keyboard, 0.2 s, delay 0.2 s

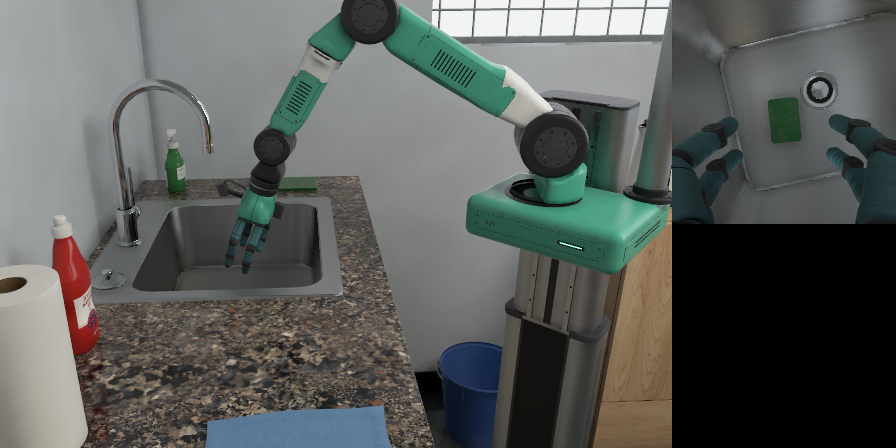R -193 565 1207, -30 95 4, 15 0 99, 86, tips 18 -51 146, 18 51 147, -18 52 147, -18 -52 147. Camera 1489, 0 38 92, 100 0 0

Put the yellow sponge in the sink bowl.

> d6 r24 s1
